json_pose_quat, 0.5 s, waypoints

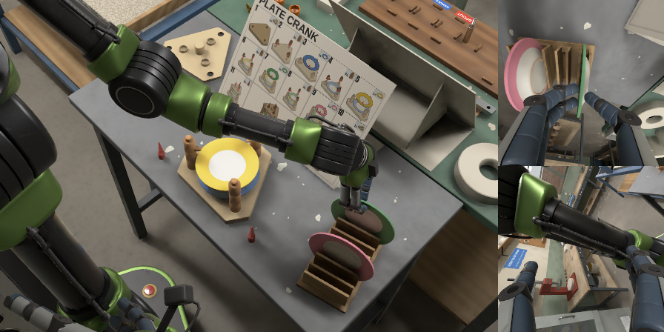R 121 -347 1420, -52 79 -32, 55 2 -84, 126, tips 0 -75 146, 12 74 147, -12 74 147. L 644 -142 1010, 14 -22 -97, 80 61 -2, 8, tips 0 14 145, 12 -12 147, -12 -11 147. Base. Camera 228 -602 2019, 19 51 -84, 94 -35 0
{"right": {"position": [0.121, -0.347, 1.420], "rotation": [0.581, -0.700, -0.413, 0.025], "gripper": 0.126, "thumb": [0.000, -0.075, 0.146], "index": [0.012, 0.074, 0.147], "middle": [-0.012, 0.074, 0.147]}, "left": {"position": [0.644, -0.142, 1.010], "rotation": [0.112, 0.439, 0.889, -0.066], "gripper": 0.008, "thumb": [0.000, 0.014, 0.145], "index": [0.012, -0.012, 0.147], "middle": [-0.012, -0.011, 0.147]}, "base": [0.000, 0.000, 0.000]}

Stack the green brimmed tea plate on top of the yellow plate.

{"left": {"gripper": 0.000, "thumb": [0.000, -0.006, 0.136], "index": [0.012, 0.005, 0.140], "middle": [-0.012, 0.007, 0.140]}}
